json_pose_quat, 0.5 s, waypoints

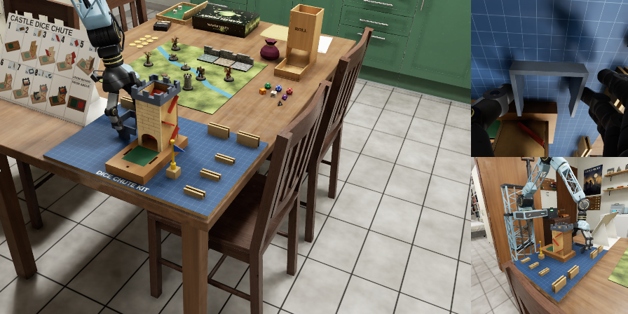R 727 -81 67, -1 -24 -97, 100 -9 2, 88, tips 0 -59 176, 30 75 178, 0 52 181, -30 74 178. Base. Camera -424 -832 855, 78 27 -57, 35 -93 5
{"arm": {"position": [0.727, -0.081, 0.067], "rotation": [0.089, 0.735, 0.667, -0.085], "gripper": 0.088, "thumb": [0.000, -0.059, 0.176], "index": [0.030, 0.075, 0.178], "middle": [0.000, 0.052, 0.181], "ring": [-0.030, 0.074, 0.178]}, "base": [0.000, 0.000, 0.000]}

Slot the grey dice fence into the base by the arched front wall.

{"arm": {"position": [0.728, -0.081, 0.093], "gripper": 0.073, "thumb": [0.000, -0.040, 0.175], "middle": [0.000, 0.035, 0.179]}}
